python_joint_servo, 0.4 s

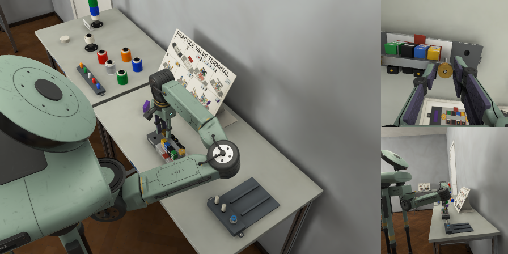R joints 21 102 -74 119 -72 98 -93, 531 264 99, 0 0 -100, -25 97 0, 31. Torso joints 585. Base. Camera 152 -645 1115, 33 62 -71, 88 -47 1
arm.servo_j([0.359, 1.777, -1.297, 2.074, -1.256, 1.706, -1.626])
arm.gripper.move(0.031)
torso.move(0.585)
base.move(0.000, 0.000, 0.000)

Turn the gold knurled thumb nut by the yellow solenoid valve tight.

arm.servo_j([0.347, 1.740, -1.276, 2.073, -1.277, 1.741, -2.565])
